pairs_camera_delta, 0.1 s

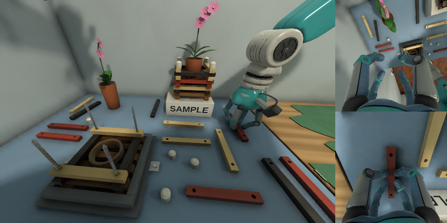R 223 40 361, 0 83 55, -64 -43 64, 20, tips 0 -17 122, 17 0 121, 0 17 122, -17 0 121. L -250 -233 209, 0 84 55, 91 -23 36, 43, tips 0 28 123, 28 0 123, 0 -28 123, -28 0 123. Base. Head -25 33. Camera 246, 0 -84 -54

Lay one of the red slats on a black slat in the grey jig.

R: position x=+0 y=-3 z=-2 grip=-15 thumb thumb_x=+0 thumb_y=+12 thumb_z=-7 index index_x=-17 index_y=+0 index_z=-9 middle middle_x=+0 middle_y=-19 middle_z=-10 ring ring_x=+19 ring_y=+0 ring_z=-11 | L: position x=+0 y=+0 z=+0 grip=+1 thumb thumb_x=+0 thumb_y=+0 thumb_z=-1 index index_x=+0 index_y=+0 index_z=+0 middle middle_x=+0 middle_y=+0 middle_z=+0 ring ring_x=+0 ring_y=+0 ring_z=+0 | base forward=+0 left=+0 turn_left=+0.0 | head pan=+0.1 tilt=+0.0
